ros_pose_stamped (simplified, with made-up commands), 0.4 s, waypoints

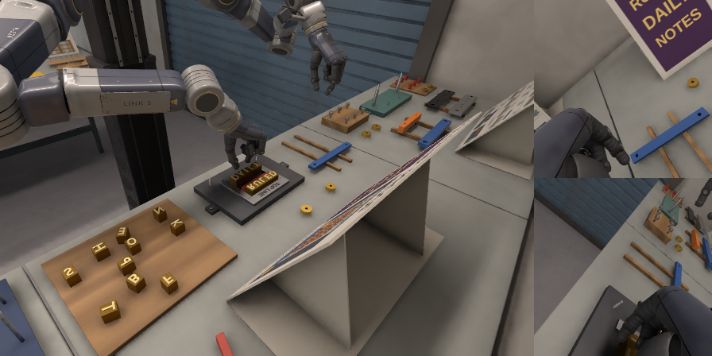R 386 7 900, 0 0 -100, 1 100 0, 12, tips 15 28 124, 16 66 125, 6 43 74, -10 40 66, -21 39 58. L 415 282 1022, -3 1 -100, -100 2 3, 10, tips 15 -29 124, 15 -65 125, 6 -43 74, -10 -40 66, -21 -39 60. Base. Camera 826 -433 1305, -51 63 -59, 75 66 5
right_pose: {position: {x: 0.3856, y: 0.0066, z: 0.8996}, orientation: {x: 0.003, y: 1.000, z: 0.002, w: 0.001}}
right_gripper: {position: 0.0117}
right_thumb: {thumb_x: 0.0153, thumb_y: 0.0279, thumb_z: 0.1239}
right_index: {index_x: 0.0155, index_y: 0.0657, index_z: 0.1252}
right_middle: {middle_x: 0.0063, middle_y: 0.0433, middle_z: 0.0738}
right_ring: {ring_x: -0.0102, ring_y: 0.0403, ring_z: 0.0655}
right_little: {little_x: -0.0214, little_y: 0.0388, little_z: 0.0583}
left_pose: {position: {x: 0.4145, y: 0.2817, z: 1.0219}, orientation: {x: 0.701, y: -0.713, z: -0.014, w: 0.007}}
left_gripper: {position: 0.0096}
left_thumb: {thumb_x: 0.0149, thumb_y: -0.0292, thumb_z: 0.1243}
left_index: {index_x: 0.0154, index_y: -0.0645, index_z: 0.1252}
left_middle: {middle_x: 0.0058, middle_y: -0.0431, middle_z: 0.0744}
left_ring: {ring_x: -0.0096, ring_y: -0.0404, ring_z: 0.0658}
left_little: {little_x: -0.0209, little_y: -0.0388, little_z: 0.0599}
base: {forward: 0.0000, left: 0.0000, turn_left: 0.000}

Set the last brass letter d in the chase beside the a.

right_pose: {position: {x: 0.3928, y: 0.0064, z: 0.8859}, orientation: {x: 0.003, y: 1.000, z: 0.003, w: 0.001}}
right_gripper: {position: 0.0120}
right_thumb: {thumb_x: 0.0154, thumb_y: 0.0277, thumb_z: 0.1240}
right_index: {index_x: 0.0154, index_y: 0.0650, index_z: 0.1251}
right_middle: {middle_x: 0.0063, middle_y: 0.0434, middle_z: 0.0741}
right_ring: {ring_x: -0.0103, ring_y: 0.0406, ring_z: 0.0648}
right_little: {little_x: -0.0211, little_y: 0.0389, little_z: 0.0594}
left_pose: {position: {x: 0.4146, y: 0.2820, z: 1.0217}, orientation: {x: 0.700, y: -0.714, z: -0.014, w: 0.006}}
left_thumb: {thumb_x: 0.0148, thumb_y: -0.0283, thumb_z: 0.1245}
left_index: {index_x: 0.0150, index_y: -0.0641, index_z: 0.1250}
left_middle: {middle_x: 0.0057, middle_y: -0.0431, middle_z: 0.0746}
left_ring: {ring_x: -0.0097, ring_y: -0.0405, ring_z: 0.0651}
left_little: {little_x: -0.0206, little_y: -0.0387, little_z: 0.0599}
base: {forward: -0.0001, left: 0.0001, turn_left: 0.000}
